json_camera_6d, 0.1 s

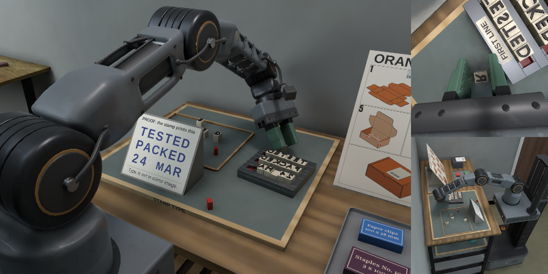R 191 12 871, 31 94 -13, -87 23 -43, 27. Base. Camera 469, 0 -88 -47
{"arm": {"position": [0.191, 0.012, 0.871], "rotation": [0.379, -0.250, -0.891, -0.871, 0.229, -0.434], "gripper": 0.027}, "base": [0.000, 0.000, 0.000]}

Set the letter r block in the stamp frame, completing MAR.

{"arm": {"position": [0.192, 0.014, 0.871], "rotation": [0.379, -0.250, -0.891, -0.871, 0.229, -0.435], "gripper": 0.014}, "base": [0.000, 0.000, 0.000]}
